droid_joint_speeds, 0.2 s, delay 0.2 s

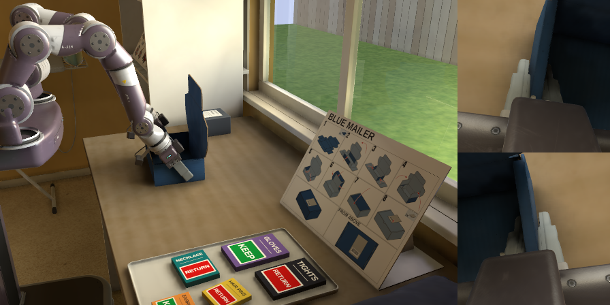R joints -12 27 53 85 18 -19 -9, 516 -117 28, 56 1 -83, 3 -100 1, 14. L joints -13 10 79 68 39 -14 -27, 504 123 36, 57 2 -82, 3 -100 -1, 13. Torso joints 667. Base. Camera 321 -1429 667, 23 89 -39, 97 -25 -1

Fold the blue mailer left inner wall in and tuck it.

[0.00, 0.01, 0.00, -0.01, 0.01, 0.01, -0.01, 0.88, 0.01, 0.10, 0.09, -0.16, -0.09, -0.02, 0.09, 0.88, 0.000, 0.000, 0.000, 0.00]
